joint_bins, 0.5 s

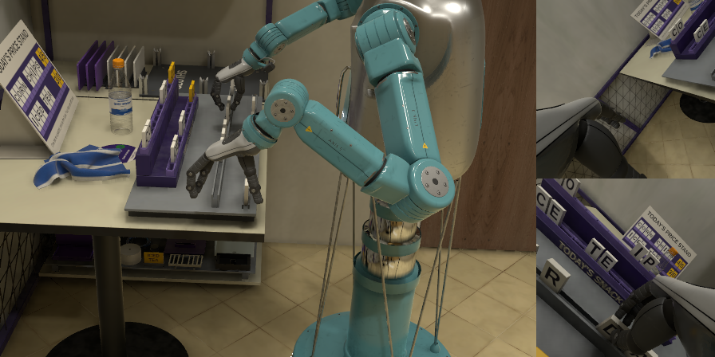R joints 65 59 -85 113 31 -51 60, 497 -240 862, 5 1 -100, 98 21 5, 15, tips 15 32 124, 24 61 126, 6 62 125. L joints -24 39 54 134 63 -87 -1, 304 464 974, 0 0 -100, -100 0 0, 96, tips 15 12 123, 21 -106 124, 4 -106 125. Torso joints 323. Base. Camera 1 1589 1599, 18 -87 -45, -97 -22 4

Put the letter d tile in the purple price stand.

126 127 128 126 126 130 128 0 128 133 128 128 120 127 128 121 128 128 128 128 128 128 128 128 255 128 128 128 128 128 128 128 128 128 128 128 128 128
